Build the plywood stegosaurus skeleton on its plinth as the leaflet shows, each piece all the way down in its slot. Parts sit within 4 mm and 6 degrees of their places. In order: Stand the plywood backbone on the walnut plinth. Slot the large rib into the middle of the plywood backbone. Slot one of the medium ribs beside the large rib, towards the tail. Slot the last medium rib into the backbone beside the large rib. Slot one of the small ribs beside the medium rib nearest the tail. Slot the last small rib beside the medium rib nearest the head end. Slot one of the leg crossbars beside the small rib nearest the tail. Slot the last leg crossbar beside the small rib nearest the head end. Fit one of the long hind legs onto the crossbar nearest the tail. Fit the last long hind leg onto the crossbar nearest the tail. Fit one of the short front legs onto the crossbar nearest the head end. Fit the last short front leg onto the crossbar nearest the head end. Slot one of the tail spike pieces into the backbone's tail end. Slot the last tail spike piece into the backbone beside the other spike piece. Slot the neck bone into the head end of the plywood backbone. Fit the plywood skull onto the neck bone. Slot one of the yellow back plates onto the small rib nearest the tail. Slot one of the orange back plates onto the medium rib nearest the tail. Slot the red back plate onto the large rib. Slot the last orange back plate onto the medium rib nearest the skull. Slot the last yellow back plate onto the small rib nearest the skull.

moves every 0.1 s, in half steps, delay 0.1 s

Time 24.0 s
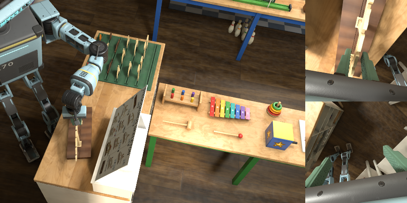C554 R330799415500600499421500439110e259741446 L436851463500600500401500490022e458795536

L500466500
L500454500e502472502
L502454502e502470502
L507466517
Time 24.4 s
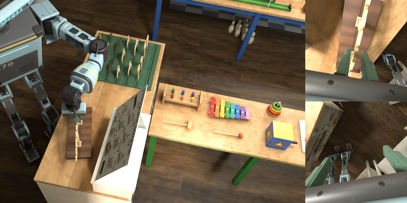C554 R330799415500600499421500439110e259741446 L436842463500600500400500490022e458790536

L516480539
L530494567500502502500
L539502589500504502500
L541506598500506500500
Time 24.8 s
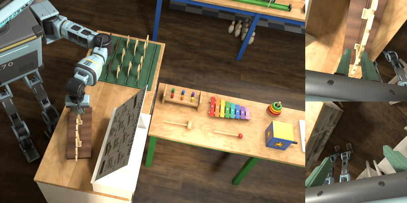C554 R330799415501600499421500439110e259741446 L442840476500600499400499492022e465790550

L541506600502506500500e533500600
L541508600502504500500e526498603
L541508600502504500500
L543508602502504500500
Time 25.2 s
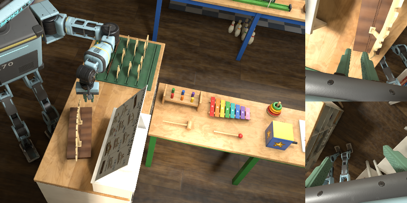C554 R330799415501600499421500439110e259741446 L451841498500600499400500495022e471791572

L543506600500504500500
L541508600500506502500
L541506600502506502500
L541506598502504500500
